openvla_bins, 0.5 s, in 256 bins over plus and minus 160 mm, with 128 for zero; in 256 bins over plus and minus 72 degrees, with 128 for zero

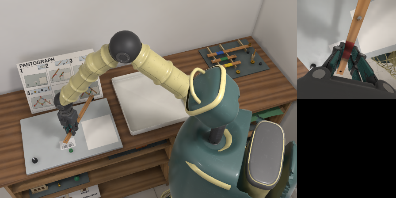R -391 154 1636, -2 63 77, 95 25 -18, 21. Base. Camera 1497, 1 -63 -78

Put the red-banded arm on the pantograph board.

98 144 123 128 128 128 23 128 128 128
